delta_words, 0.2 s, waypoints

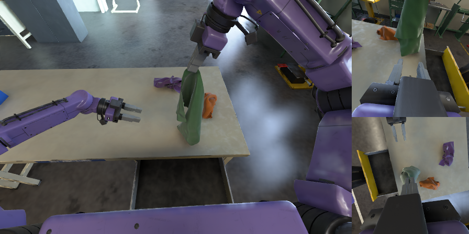R 51 240 359, -32 94 11, -1 -12 99, 2. L -166 473 351, 91 42 3, 3 0 -100, 40. Base. Head -3 54. Camera 1476, 0 81 58, 100 0 0

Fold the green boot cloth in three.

R right 0 tipaway 0 close 2 L right 0 B500500500
